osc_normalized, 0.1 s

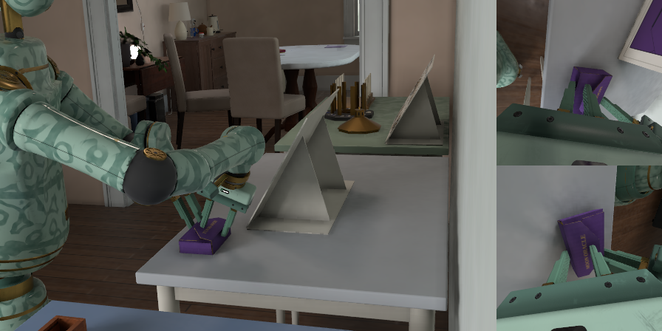R 474 -96 46, -28 32 -91, -85 35 38, 39. L 436 -32 38, 38 -19 -91, 83 -38 42, 17. Base. Camera 340 -1429 530, 15 95 -26, 98 -17 -5

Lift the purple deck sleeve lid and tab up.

[0.000, 0.002, -0.001, 0.000, 0.000, 0.000, 0.29, 0.000, 0.000, 0.000, 0.000, 0.000, 0.000, 0.71, 0.000, 0.000, 0.000]
